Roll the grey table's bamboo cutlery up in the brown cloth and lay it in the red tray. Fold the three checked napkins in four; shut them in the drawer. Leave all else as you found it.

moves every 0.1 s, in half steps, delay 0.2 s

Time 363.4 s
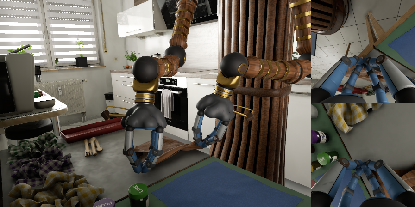C513 R485577387490595470558530576007t500486677i505499673m499513676r489502676e523503510 L536577426467594511541525412002t500511677i511498677m500489677r488503678e655517466

R503504497 L507504495
R505502497 L507506495
R505502495 L507506495
R503502497 L507504497
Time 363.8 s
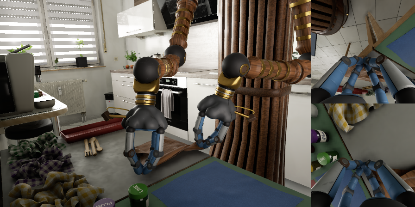C513 R485578386490595470558530576007t500486677i505499673m499513676r489502676e523502509 L537578425467594511541525412002t500511677i511498677m500489677r488503678e655516466

R500502500 L504502499
R500502502 L504502501
R500500502
hold
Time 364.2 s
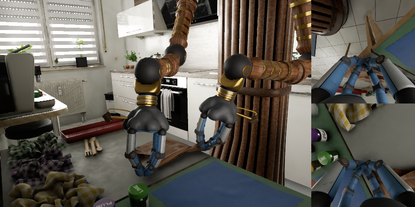C513 R486578385490595471558530576007t500486677i505499673m499513676r489502676e523501508 L538579424467594511541525412002t500511677i511498677m500489677r488503678e655516466

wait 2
R500498502
R500496502t500505498i498501499m501492496r508498495
R498496502t500497500i509501503m501503500r497498500
R498496502t500495502i514501505m501506502r492498502
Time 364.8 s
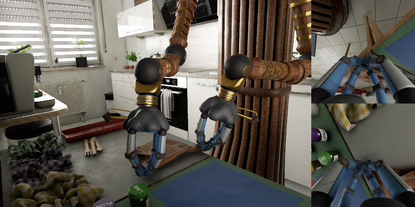C513 R486578385490595470558530576007t500486677i505499673m499513676r489502676e523501508 L539579423467594511541525412002t500511677i511498677m500489677r488503678e655516466

Rt500489502i519500505m500512503r486499503
R502498502t500495501i510500503m500506502r492500502
R502496502t500493500i509500501m500509501r491500501
R500496502t500498500i503500500m500503500r497500500
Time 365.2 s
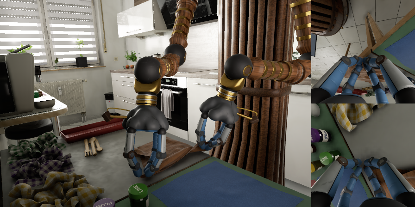C513 R486577384490595470558530576025t500477679i522500678m500522678r478500679e523501508 L539579424467594511541525412003t500511677i511499677m500489677r488503678e656516466

R500496502t500493500i508500500m500508500r492500500
Rt500497500i503500500m500503500r497500500
R502496500t500493500i508500500m500507500r493500500
Rt500497500i503500500m500503500r497500500
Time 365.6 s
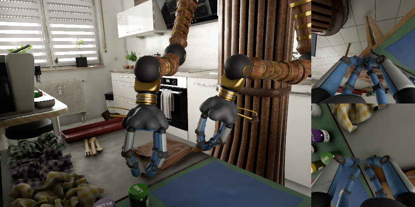C513 R486577384490595470557530576037t500472678i528500678m500528678r472500679e523501507 L539579424467594511541525412003t500511677i511499677m500489677r488503678e656516466

R500496502t500494500i507500500m500507500r493500500
R500496502
hold
hold
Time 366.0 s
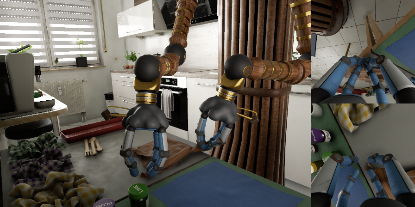C513 R486576383490595470557530576047t500467678i533500678m500533678r467500679e523501507 L539579424467594511541525412003t500511677i511499677m500489677r488503678e656516466

hold
R501494504
R501484506500502500500
R498474510
R498468510500502498500
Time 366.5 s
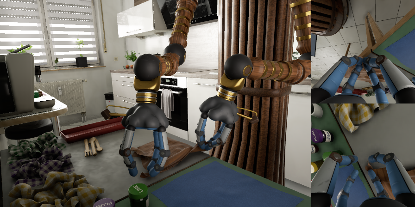C513 R486575383490595470557530576051t500465678i536500678m500536678r464500679e522501507 L539579424467594511541525412003t500511677i511499677m500489677r488503678e656516466

R498466512500504498500
R495468513500506498500
R495474515501516496500
R494478517501526494500e503488478
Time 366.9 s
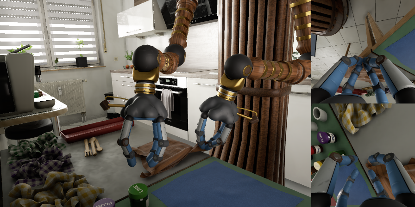C513 R485568385490595471560529574051t500465678i536500678m500536678r464500679e522502509 L539579424467594511541525412003t500511677i511499677m500489677r488503678e656516466

R496482518502530492500
R494484517502530492500
R492484519499530494500
R492484521499532494500
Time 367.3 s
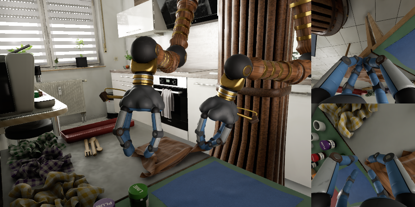C513 R484563389489596473575525561051t500465678i536500678m500536678r464500679e524502509 L539579424467594511541525412003t500511677i511499677m500489677r488503678e656516466

R490484520501532494500
R488486520501530494500
R489488522502530492500
R489490524502530492500
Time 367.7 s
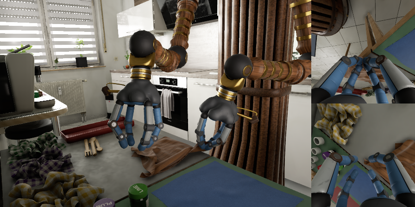C513 R482560392488596476587522543051t500465678i536500678m500536678r464500679e525503510 L539579424467594511541525412003t500511677i511499677m500489677r488503678e656516466

R489490522501530494500
R489490522501532494500
R487492524500532492500
R487492524500530492500
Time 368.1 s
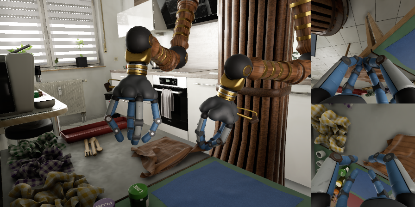C513 R478557397488597480597516519051t500465678i536500678m500536678r464500679e525503510 L539579424467594511541525412003t500511677i511499677m500489677r488503678e656516466

R489492522501530494500
R489492522501530494500
R489494522502530492500
R487496522502530492500
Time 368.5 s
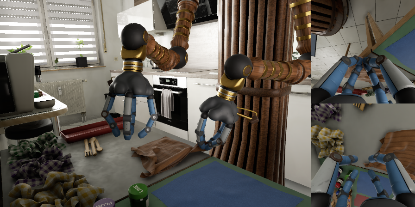C513 R476555401489598482599511497051t500465678i536500678m500536678r464500679e525504511 L539579424467594511541525412003t500511677i511499677m500489677r488503678e656516466

R490496520499530494500
R492496521499532494500
R492496521501532494500
R490496520503530497500
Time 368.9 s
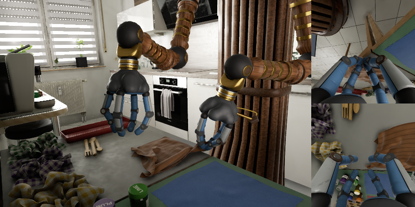C513 R473554405490598485596505474051t500465678i536500678m500536678r464500679e525504511 L539579424467594511541525412003t500511677i511499677m500489677r488503678e656516466

R490496518503530497500
R492498519501532496500
R492498521501532496500
R490498520501532496500
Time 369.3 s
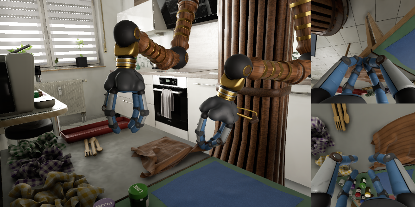C513 R471553409491599488587502451051t500465678i536500678m500536678r464500679e525504511 L539579424467594511541525412003t500511677i511499677m500489677r488503678e656516466

R492498519501530496500
R492498519503530497500
R492498519503532497500
R492498519501532496500e497486477
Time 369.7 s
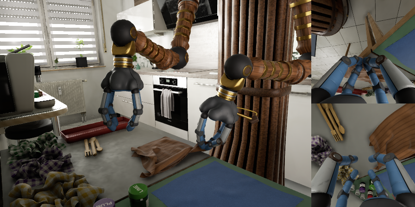C513 R469552413491599491572500431051t500465678i536500678m500536678r464500679e526504511 L539579424467594511541525412003t500511677i511499677m500489677r488503678e656516466

R492498521501530496500e497486477
R492498521501530496500
R492498519501532496500
R492498519501532496500
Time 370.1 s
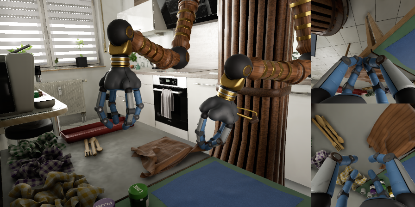C513 R467552418493600495551499414051t500465678i536500678m500536678r464500679e527504511 L539579424467594511541525412003t500511677i511499677m500489677r488503678e656516466

R492498519501530496500
R492500519501530494500
R492500519503532495500
R492498519503532497500
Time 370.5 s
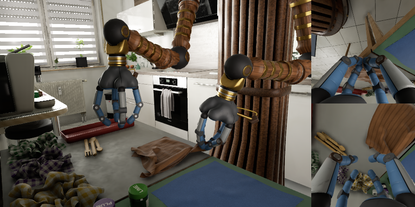C513 R465551421495600496531498405051t500465678i536500678m500536678r464500679e527504510 L539579424467594511541525412003t500511677i511499677m500489677r488503678e656516466

R492500521501530496500
R493500521501530496500
R494500517501528496500
R495500515501524496500
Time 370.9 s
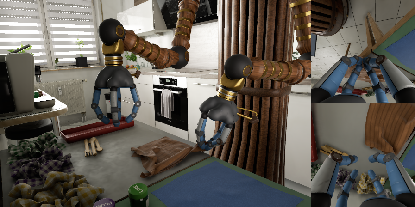C513 R463551425498600499507499400051t500465678i536500678m500536678r464500679e526503510 L539579424467594511541525412003t500511677i511499677m500489677r488503678e656516466

R496500511500518498500
R496502509500512500500
R499502506500506500500
hold
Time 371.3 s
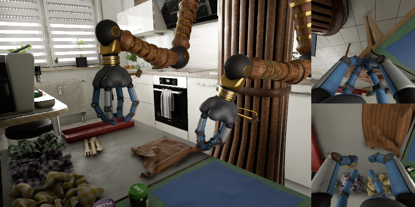C513 R462551428500600500487500401051t500465678i536500678m500536678r464500679e526503510 L539579424467594511541525412003t500511677i511499677m500489677r488503678e656516466

hold
hold
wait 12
R508500510t500494500i505500500m500505500r495500500
R515502515500500502500t500491500i508500500m500508500r492500500
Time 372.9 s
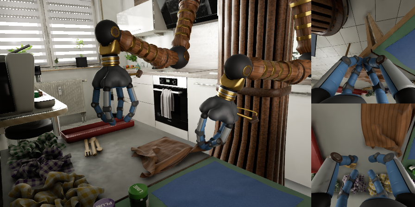C513 R462551428500600500486500401051t500465678i536500678m500536678r464500679e526503510 L539579424467594511541525412003t500511677i511499677m500489677r488503678e656516466

R522504521497500503500
R529504527495500505500
R536506534494500507500
R539508537494500507500
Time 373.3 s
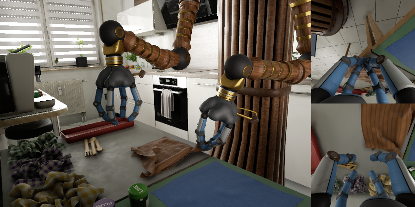C513 R464551430499600499486499401066t500457678i542500678m500542678r458500679e529506513 L539579424467594511541525412003t500511677i511499677m500489677r488503678e656516466

R541508537494500507500
R539510537494500507500
R539512537496500507500
R542512535496500507500
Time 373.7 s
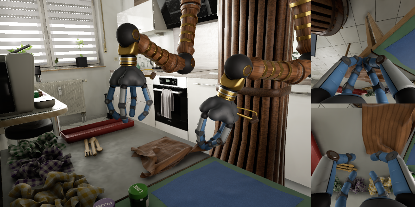C513 R473552437493600494486493401068t500456678i544500678m500544678r456500679e536513525 L539579424467594511541525412003t500511677i511499677m500489677r488503678e656516466

R542512535494500507500
R542512535495500505500
R540514535495500505500
R540514535494500507500
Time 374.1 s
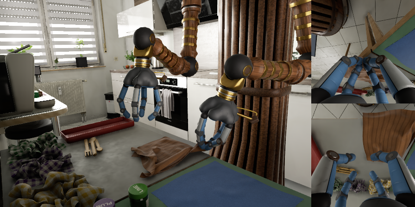C513 R481555445487599490486489402068t500456678i544500678m500544678r456500679e543517539 L539579424467594511541525412003t500511677i511499677m500489677r488503678e655516466

R540514535494500507500
R542514533494500507500
R542516535494500511500
R541516537491500514500
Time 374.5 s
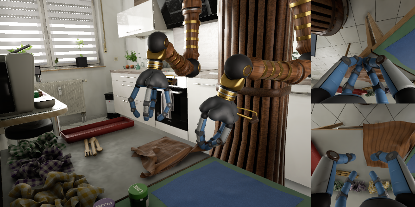C513 R490557452482597486487484402068t500456678i544500678m500544678r456500679e549520553 L539579424467594511541525412003t500511677i511499677m500489677r488503678e655516466

R545516538488500516500
R547518537486500516500
R545520536486500516500e507492571
R545520536488500516500
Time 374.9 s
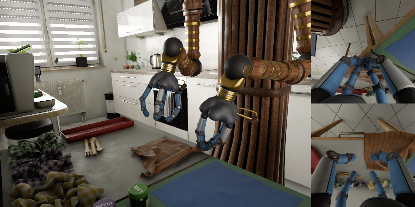C513 R499560459472594480489476404068t500456678i544500678m500544678r456500679e554520571 L539579424467594511541525412003t500511677i511499677m500489677r488503678e655516466

R544522536488500516500
R540524533488500516500
R539526529489500514500
R535528526489500514500
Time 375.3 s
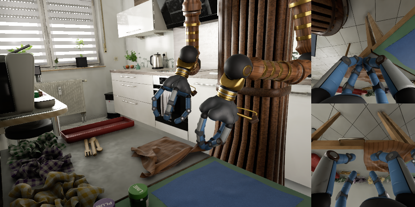C513 R509564466460587471492466406068t500456678i544500678m500544678r456500679e557517590 L539579424467594511541525412003t500511677i511499677m500489677r488503678e655516466

R530532523489498514500
R525534518489498512500
R521542515492500510500
R519548514494500509500
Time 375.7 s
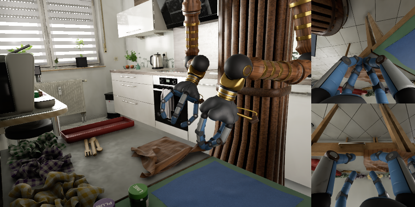C513 R517571472450579463497457410068t500456678i544500678m500544678r456500679e559512604 L539579424467594511541525412002t500511677i511498677m500489677r488503678e655516466

R516548512494500509500
R512542509494500507500
R507534508495500505500
R505524505
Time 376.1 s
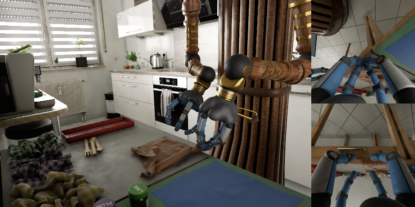C513 R520579474445574460500452412068t500456678i544500678m500544678r456500679e559511607 L539579424467594511541525412002t500511677i511498677m500489677r488503678e655516466

R503514505
hold
hold
hold
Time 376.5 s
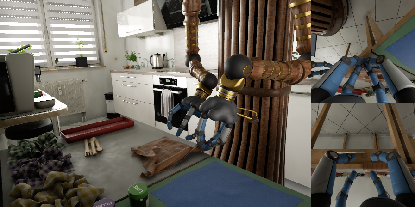C513 R521584474443571458501450413068t500456678i544500678m500544678r456500679e560511607 L539579424467594511541525412002t500511677i511498677m500489677r488503678e655516466

R500504498t500494500i507500500m500507500r493500500
R497506493500500502500t500490500i510500500m500510500r490500500
R492510488
R489512483
R488510479
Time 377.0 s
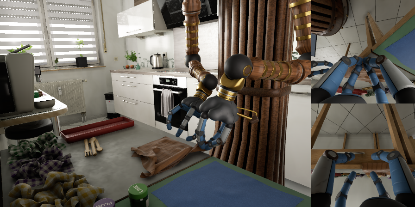C513 R521585473443571458502451413079t500450678i549500678m500549679r451500679e560512606 L539579424467594511541525412002t500511677i511498677m500489677r488503678e655517466

R486510479
R482508478
R480504479
R479502483
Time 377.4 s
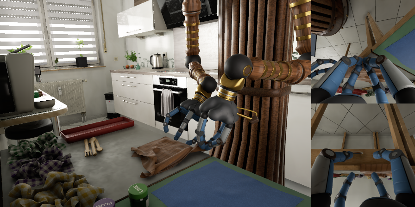C513 R518587468443571458502451413088t500446678i553500678m500553679r447500679e559514601 L539579424467594511541525412002t500511677i511498677m500489677r488503678e655517466

R479500483
R477502483e487510467
R475502482
R479500485
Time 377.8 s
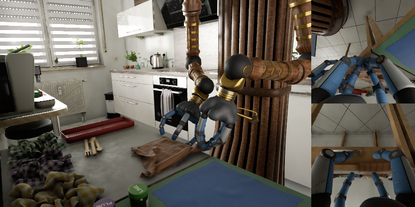C513 R513588464443571459502451413088t500446678i554500678m500553679r446500679e559515596 L539579424467594511541525412002t500511677i511498677m500489677r488503678e655516466

R480500490
R485500493
R489502496
hold
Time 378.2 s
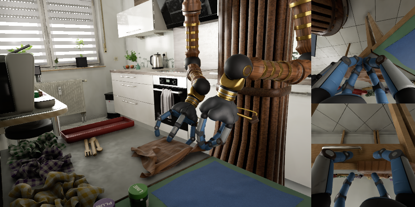C513 R508588460443571459502451413088t500446678i554500678m500553679r446500679e557516593 L539579424467594511541525412002t500511677i511498677m500489677r488503678e655516466

hold
hold
R501498504r501500500
R503494505t500503500i495500499m500495499r506500499
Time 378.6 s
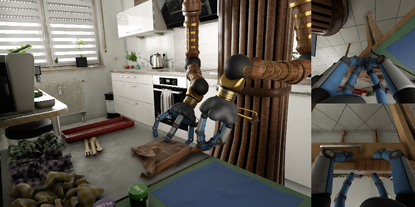C513 R507588459443571458502451413088t500446678i554500678m500553679r446500679e557516592 L539579424467594511541525412002t500511677i511498677m500489677r488503678e655516466

R503492505t500501500i499500500m500498500r502500500
R503494505t500504500i496500500m500496500r505500500
R503496505t500504501i497500501m500497501r504500501
R503494505m500496500
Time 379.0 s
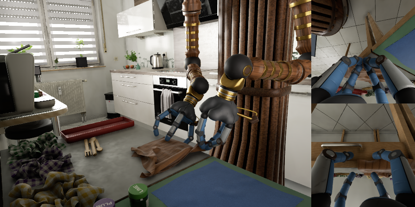C513 R507586459443571458502450413084t500448678i551500678m500551678r450500678e557516592 L539579424467594511541525412002t500511677i511498677m500489677r488503678e655516466

R503494505t500505500i496500500m500496500r505500500
R505494505t500506500i495500500m500495500r506500500
R505496505t500506500i495500500
R505496505t500505500i495500500m500496500r506500500
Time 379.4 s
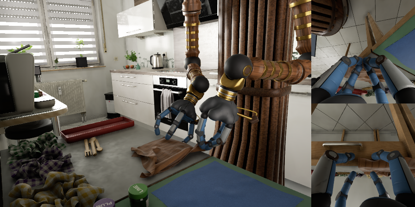C513 R508585460443571458502451413074t500453679i547500679m500547679r455500679e557516593 L539579424467594511541525412002t500511677i511498677m500489677r488503678e655516466

R505496505t500505500i495500500m500495500
R505496505t500506500i495500500r506500500
R505496507t500505500i495500500m500495500
R505496507t500506500i495500500m500495500r506500500
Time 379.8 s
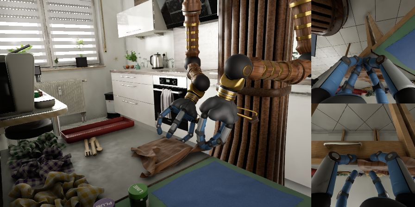C513 R509583461443571458502451413059t500462679i540500679m500541679r462500679e558516594 L539579424467594511541525412002t500511677i511498677m500489677r488503678e655516466

R505496505i495500500m500495500
R505496505t500505500i495500500m500495500r505500500
R505496505i495500500m500495500
R505496505t500505500i495500500m500495500r505500500
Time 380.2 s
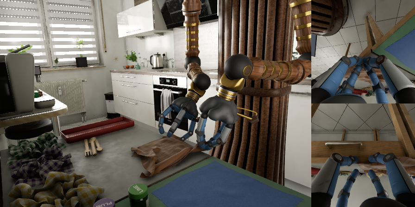C513 R510582461443571458502451413049t500467679i535500679m500536679r467500679e558515595 L539579424467594511541525412002t500511677i511498677m500489677r488503678e655516466

R505496505i495500500m500495500
R505496507t500505500i495500500m500495500r505500500
R507496508i495500500m500495500
R507498506t500502499i497500499m500497499r504500498
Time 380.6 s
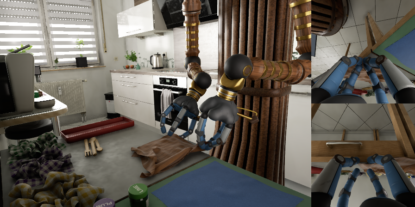C513 R511581462443571458502450413038t500473679i530500679m500530679r472500679e558515596 L539579424467594511541525412002t500511677i511498677m500489677r488503678e655516466

R503500505t500507497i490500496m500491496r511500495
Rt500501500i498500500m500498500r501500500
Rt500498501
Rr495500502
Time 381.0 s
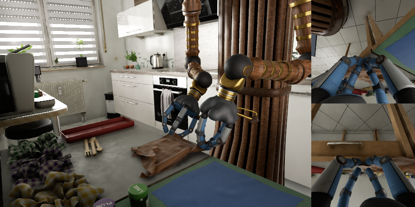C513 R512580463443571458502451413025t500478677i522500677m500523677r480500677e558515597 L539579424467594511541525412002t500511677i511498677m500489677r488503678e655516466

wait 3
Rt500503500i498500500m500498500r502500500
Rt500503498i496500498m500496498r504500498
Rt500502500i498500500m500498500r502500500
Rt500503499i496500498m500496498r504500498
Rt500506498i491500496m500491496r509500496
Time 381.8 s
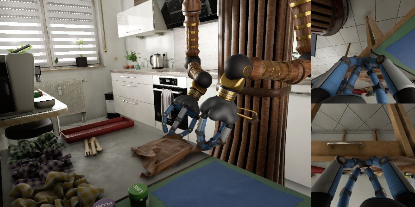C513 R512580463443571458502451413025t500478678i522500678m500522678r478500678e558515597 L539579424467594511541525412002t500511677i511498677m500489677r488503678e655516466

Rt500501500i499500500m500499500r501500500
Rt500500501i502500502m500502502r498500502
Rt500498501i503500502m500504502r496500502
R502502502t500504498i495500498m500495498r505500498
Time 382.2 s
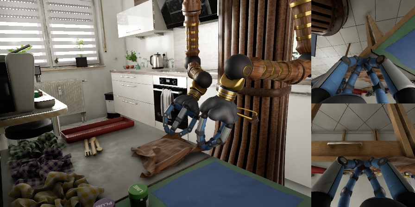C513 R512580463443571458502451413019t500480678i518500677m500519677r481500677e558515597 L539579424467594511541525412002t500511677i511498677m500489677r488503678e655516466

Rt500500501i500499500m500500501r500500501
Rt500504499i495500498m500494498r505500498
Rt500507496i490500494m500490494r510500494
Rt500499500i501500501m500501500r500500501
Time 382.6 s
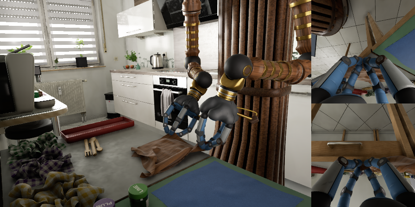C513 R512581463443571458502451413016t500482678i517500677m500518677r482500677e558515597 L539579424467594511541525412002t500511677i511498677m500489677r488503678e655516466

Rt500501500i499500500m500499500r501500500
Rt500495502i507501503m501506503r494500503
Rt500502499i498500499m500498499r502500498
Rt500499502i503500503m500503503r498500503
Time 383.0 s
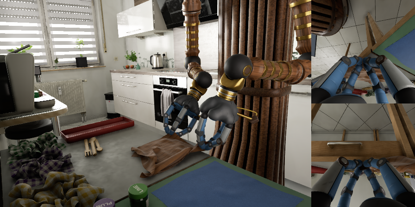C513 R512580463443571458502451413011t500484677i514500676m500515676r485500676e558515597 L539579424467594511541525412002t500511677i511498677m500489677r488503678e655516466

Rt500500501i499500500m500500501r501500500
Rt500504498i493500497m500493497r507500497
Rt500501500i499500500m500499500r501500500
Rt500503499i496500499m500496498r504500499
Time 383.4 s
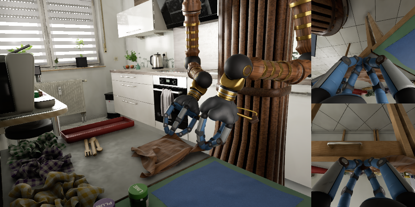C513 R512580463443571458502451413012t500484677i515500677m500515677r485500677e558515597 L539579424467594511541525412002t500511677i511498677m500489677r488503678e655516466

Rt500500502i502500503m500501503r499500503
Rt500501499i497500499m500497499r503500499
Rt500507496i490500494m500490494r510500494
R502502502t500511494i484500490m500484490r516500490
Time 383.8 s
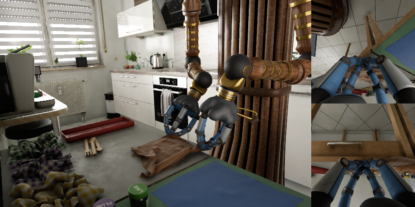C513 R512580463443571458502451413009t500485678i514500678m500514678r486500678e558515597 L539579424467594511541525412002t500511677i511498677m500489677r488503678e655516466

Ri486501492
hold
R501502504
hold
